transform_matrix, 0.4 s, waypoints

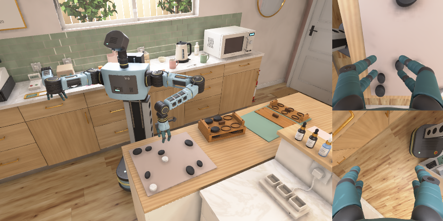R 79 -591 181, 0 0 -100, 0 100 0, 112, tips 19 -66 131, 19 66 131, -19 66 131, -19 -66 131. L 355 313 94, -1 1 -100, 83 56 0, 46, tips 19 31 131, 19 -31 131, -19 -31 131, -19 31 131. Base. Camera 1302 514 916, -83 -16 -54, -16 99 -4
right matrix: -1.000 0.000 -0.003 0.079 0.000 1.000 0.001 -0.591 0.003 0.001 -1.000 0.181; gripper: 0.112; thumb: 0.019 -0.066 0.131; index: 0.019 0.066 0.131; middle: -0.019 0.066 0.131; ring: -0.019 -0.066 0.131
left matrix: -0.559 0.829 -0.007 0.355 0.829 0.559 0.008 0.313 0.010 -0.002 -1.000 0.094; gripper: 0.046; thumb: 0.019 0.031 0.131; index: 0.019 -0.031 0.131; middle: -0.019 -0.031 0.131; ring: -0.019 0.031 0.131
base: 0.000 0.000 0.000

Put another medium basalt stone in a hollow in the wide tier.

right matrix: -1.000 0.000 -0.002 0.079 0.000 1.000 0.002 -0.592 0.002 0.002 -1.000 0.181
left matrix: -0.610 0.792 0.001 0.425 0.792 0.610 -0.002 0.147 -0.003 0.000 -1.000 0.064; thumb: 0.019 0.030 0.131
